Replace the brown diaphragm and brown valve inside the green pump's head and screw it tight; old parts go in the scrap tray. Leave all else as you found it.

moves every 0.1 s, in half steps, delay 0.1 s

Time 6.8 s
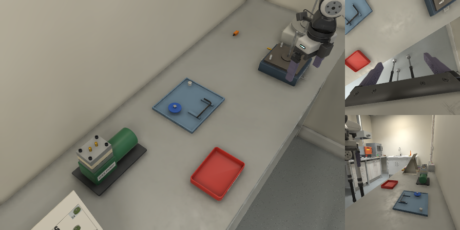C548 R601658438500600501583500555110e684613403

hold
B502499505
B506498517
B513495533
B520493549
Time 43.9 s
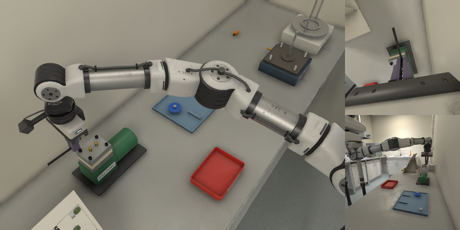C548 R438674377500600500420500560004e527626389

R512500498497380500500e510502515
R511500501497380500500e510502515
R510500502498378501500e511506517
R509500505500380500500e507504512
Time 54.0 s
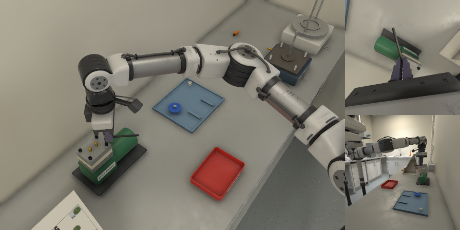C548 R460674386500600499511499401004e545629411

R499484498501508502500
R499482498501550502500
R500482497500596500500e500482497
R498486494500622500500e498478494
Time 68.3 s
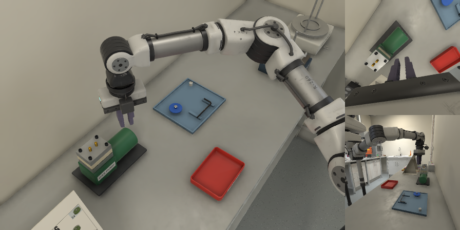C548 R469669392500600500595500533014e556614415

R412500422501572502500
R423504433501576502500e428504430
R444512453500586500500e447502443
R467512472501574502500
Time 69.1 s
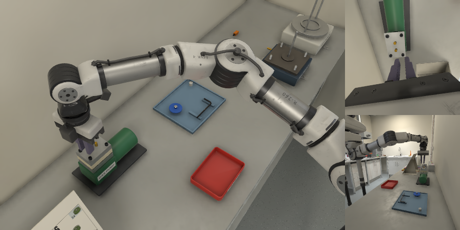C548 R447671374500600500587500451014e535616396

hold
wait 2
R502522499500544500500
R502544499500582500500e501510504
R502554499499576498500e501512504
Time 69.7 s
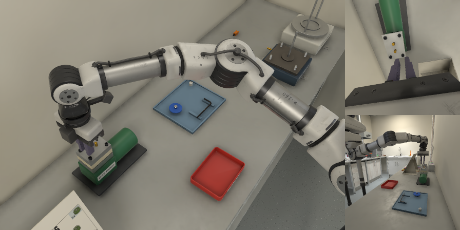C548 R447673373500600500577500436014e535616396

R500542500500542500500
R500524500500516500500
hold
hold
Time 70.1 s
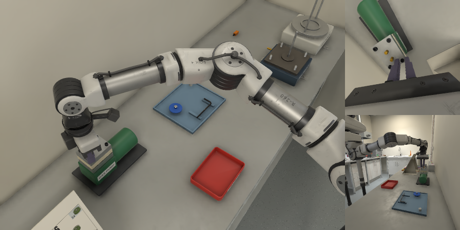C548 R447681373500600500556500417014e534618397

hold
hold
hold
hold
R500500500500500500486
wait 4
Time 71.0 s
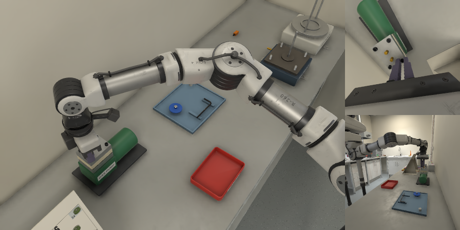C548 R447681373500600500557500418009e534619397

hold
R500500500500472500500
R500500500500426500500
R500502500500388500500e498514504
R500502500498374501500
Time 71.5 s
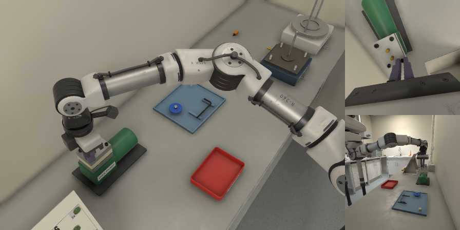C548 R447681373500600500573500432008e534620397

R500502500498372501500e502508506
R500502500497372500500
R498502501499372498500
R498502501499370498500e498514501
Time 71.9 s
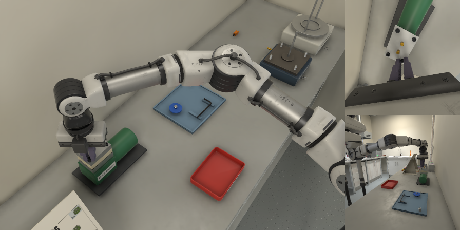C548 R448681373500600500599500513008e534622398

R498502501500370500500
R497502500498372501500e500508503
R497502500498372501500
R497502500498370501500e500510503
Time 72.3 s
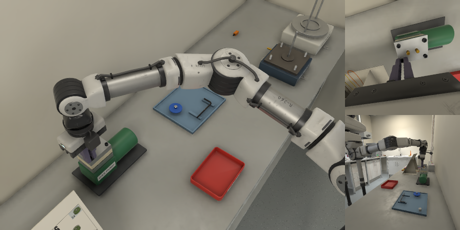C548 R448681373500600500552500585008e534625399

R497502500498370501500
R497502500500372500500e496506498
R499502498499372498500
R497502497497370500500e496508498
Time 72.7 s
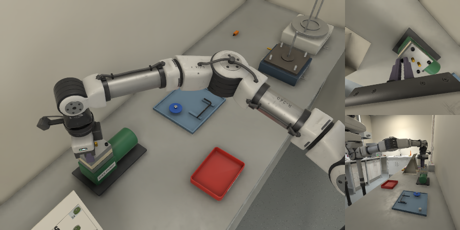C548 R448681374500600500466500594008e534627399

R497502497497370500500
R497502497497372500500e500506500
R497502497497372500500
R497502497497370500500
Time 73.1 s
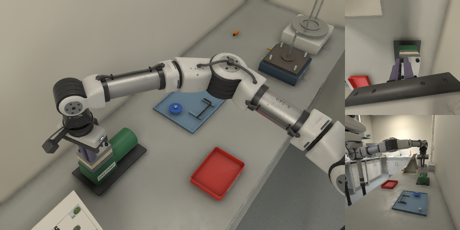C548 R448681374500600500406500533008e534629399

R499502496497370500500e497510500
R499502496497370500500
R500502497497372500500e501504502
R500502497497372500500
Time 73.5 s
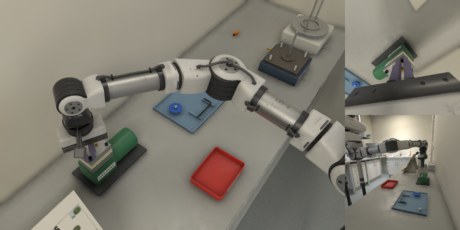C548 R447681374500600500415500447008e534630400

R500502497497370500500e500502500
R500502497499370498500
R500502497499398498500
R500502497500446500500
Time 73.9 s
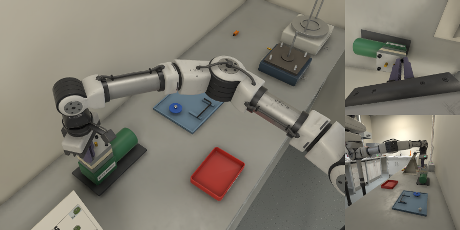C548 R447680374500600500488500401008e533631399

R502502499498482501500
hold
hold
R502502499500502497510
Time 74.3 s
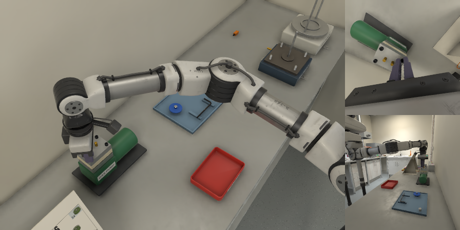C548 R447680373499600500513500401008e534632400

R502502499500502497506
hold
hold
hold
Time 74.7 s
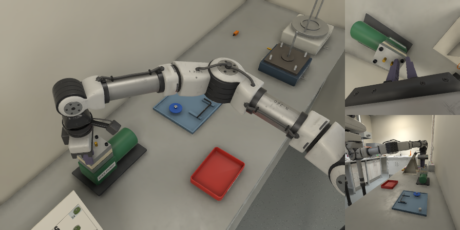C548 R447681373500600500513500401018e533632399

hold
R500500500500508500500
R500500500501550502500e501494502
R500500500501596502500e501492502
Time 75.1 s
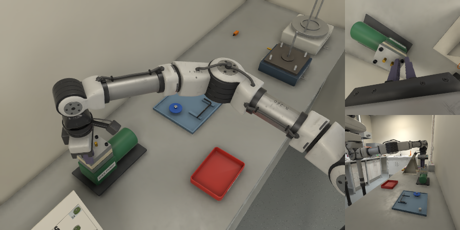C548 R447681373500600500511500401014e533632399

R500498500501622502500
R499500498500626500500e502492499
R500500500500628500500
R500500500502628499500e500490497
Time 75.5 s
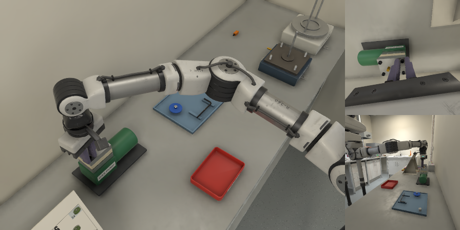C548 R447681373500600500441500419014e534631400

R500500500502628499500
R500500500503628500500e502488499
R500500500501630502500
R500498500501630502500e500490500
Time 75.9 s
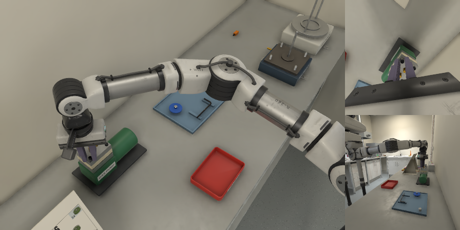C548 R447681373500600500400500495014e534629399

R500500500500628500500
R500500500502628499500e499488496
R500502500500628500500
R500500500500628500500e502488499
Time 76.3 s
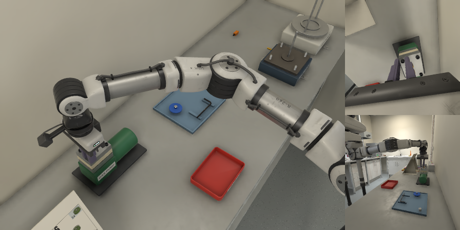C548 R447681373500600500433500575014e534628399

R500500500500628500500
R500498500502628499500e499488496
R500500500502628499500
R500500500503628500500e499486496
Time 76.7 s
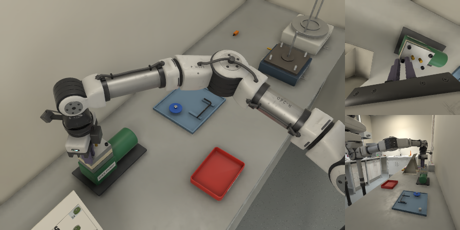C548 R447681373500600500516500599014e534626399

R500500500501628502500
R500498500501628502500e504484499
R500500503500630500500
R500500500500630500500e502482496
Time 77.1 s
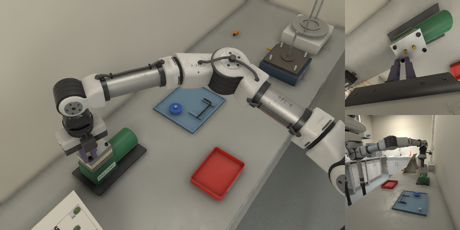C548 R447681373500600500587500550014e534624399

R500500500500628500500
R500500500503628500500
R500500500502628499500e501488494
R500500500500620500500
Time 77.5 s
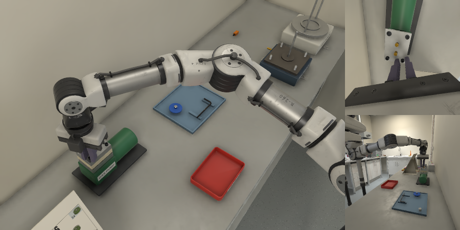C548 R447681373500600500593500464014e534621398

R500498500500578500500
R500500500500534500500
hold
hold
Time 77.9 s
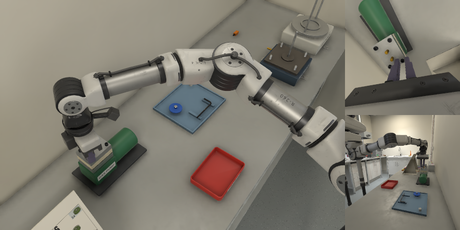C548 R447681373500600500559500419014e534620397

hold
R500500500500498500486
hold
hold
hold
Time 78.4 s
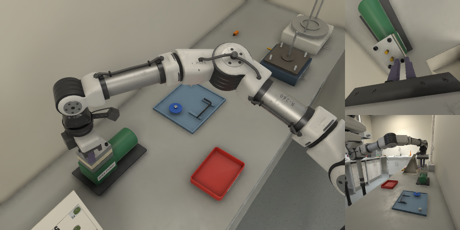C548 R447681373500600500559500419014e534620397

hold
hold
R500500500500474500500e502496499
R500500500500428500500
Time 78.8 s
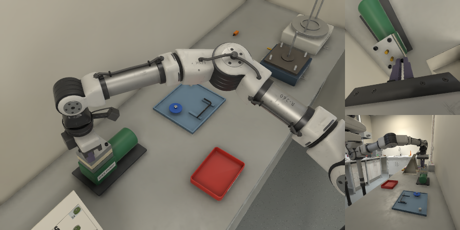C548 R447681373500600500559500419008e534620397

R500500500500388500500e500510503
R500502500498374501500
R500502500498372501500e499512506
R500502500499372498500
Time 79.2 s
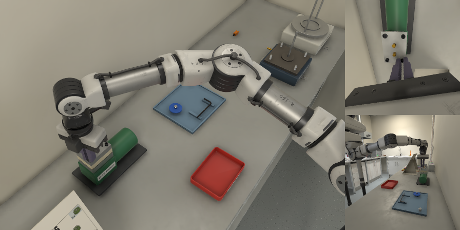C548 R447681373500600500596500471008e534621398

R500502500499372498500e498512501
R498502501497372500500
R498502501497372500500e500512503
R497502500498372501500
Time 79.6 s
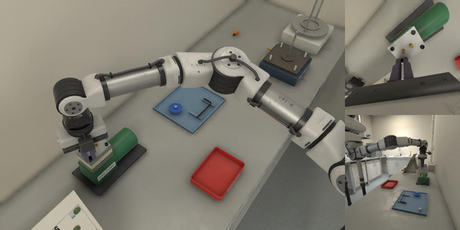C548 R448680373500600500583500556008e534624399

R497502500500370500500e497510500
R497502500498370501500
R497502500498372501500e500510503
R497502500498372501500
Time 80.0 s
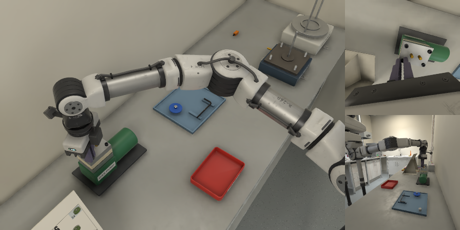C548 R448680373500600500508500600007e534626399

R499502498498372501500e498506501
R497502497497372500500
R497502497497370500500e500506500
R497502497497370500500
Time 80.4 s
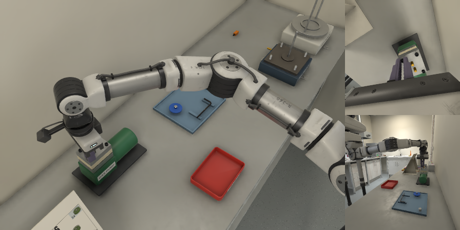C548 R448680374500600500428500570007e534628399

R497502497498372501500e501504502
R497502497498372501500
R500502497497370500500e501506502
R500502497497370500500
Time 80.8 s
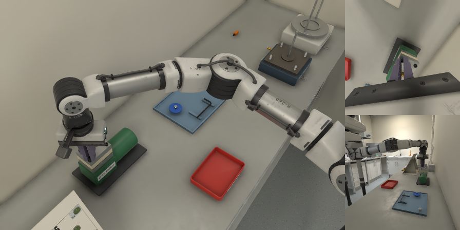C548 R447680374500600500401500488007e534629400

R500502497497372500500e501504502
R500502497499372498500
R500502497499372498500
R500502497497370500500e501506502
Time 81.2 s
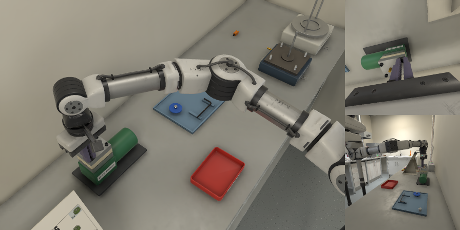C548 R447680374500600500447500415007e534630400

R500502497497398500500
R500502497500446500500
R502502499500484500500
hold
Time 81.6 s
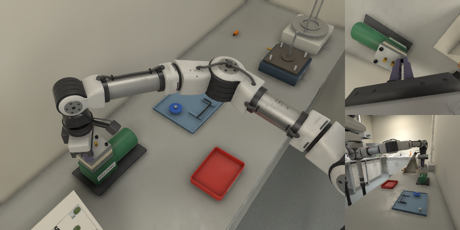C548 R447680373500600500512500401007e533631400

hold
R502502499499500498510
R502502499499500498507
hold
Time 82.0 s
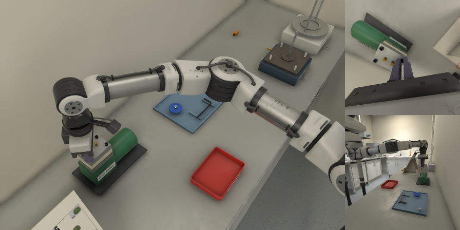C548 R447680373500600500514500401007e533631400

hold
hold
hold
R500500500500510500500
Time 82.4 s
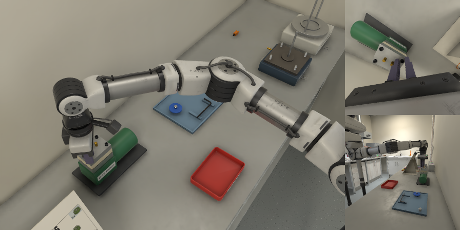C548 R448681373500600500514500401014e533632400

R500500500500550500500
R500500500501596502500e501494502
R500500500503622500500
R500498500502628499500e500490497
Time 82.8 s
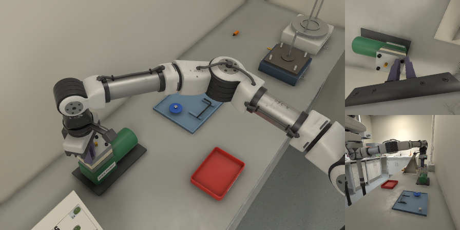C548 R447681373500600500471500404014e534632400

R499500498500628500500
R498500501501628502500e500492500
R500500500502628499500
R500498500502630499500e500490497
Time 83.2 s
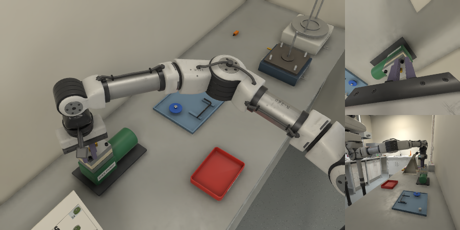C548 R447681373500600500407500462014e534630400

R500500500500630500500
R500500500503628500500e502490499
R500500500503628500500
R499500498503628500500e499486496
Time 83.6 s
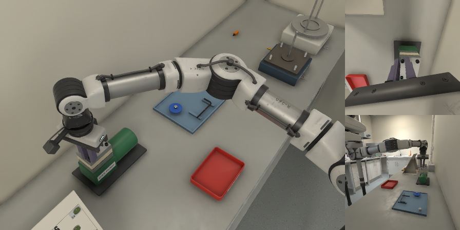C548 R447680373500600500412500548014e534629399

R500500500500628500500
R501500502500628500500e502486499
R501500502500628500500
R500500500501630502500
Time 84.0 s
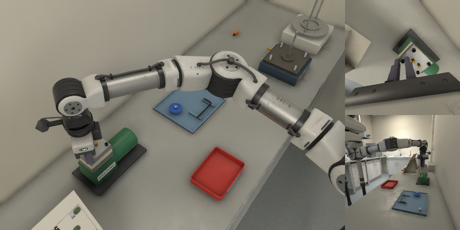C548 R447681373500600500482500598014e534627399

R500500500501630502500e503490500
R500500500500628500500
R500498500502628499500e501486494
R499500498500628500500
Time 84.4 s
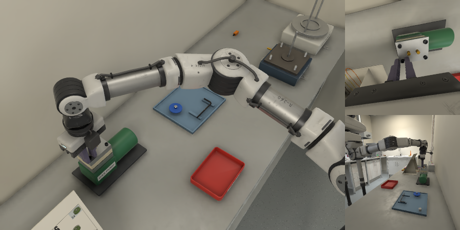C548 R447680373500600500566500575014e534625399

R500500500503628500500e502484496
R501502502500628500500
R500498500500628500500e502482496
R500500500500630500500
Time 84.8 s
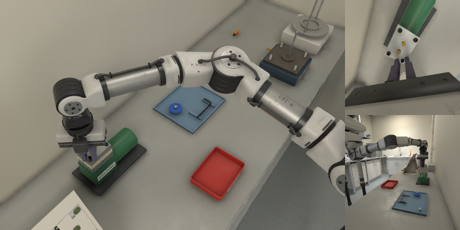C548 R447681373500600500600500497014e534623398

R500498500503628500500e501482494
R500500500503620500500
R500498500500580500500
R500502500500534500500
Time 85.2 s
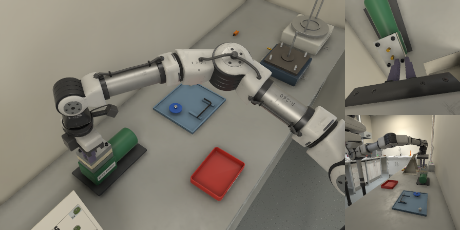C548 R447680373500600500564500423014e534620397

hold
hold
hold
R500500500500500500485
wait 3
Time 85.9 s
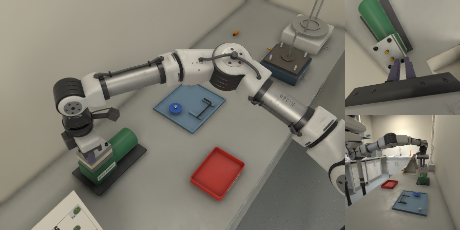C548 R447681373500600500558500419014e534620397

hold
hold
R500500500500472500500e499498498
R500500500500426500500
